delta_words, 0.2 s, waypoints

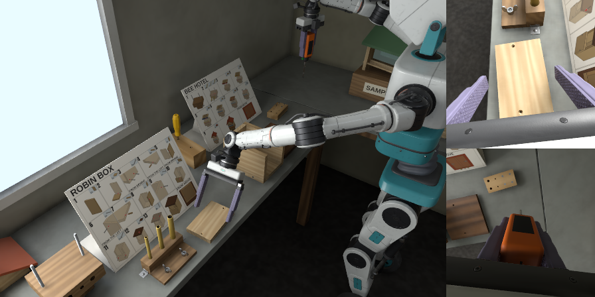R 376 656 1582, 0 100 0, 84 0 54, 42. L -46 936 865, -31 81 -50, -85 0 53, 122. Base. Camera 985, -1 61 79, 100 1 0

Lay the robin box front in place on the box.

R up 2 tipaway 0 close 10 L left 7 down 28 near 11 tipaway 0 B500500500
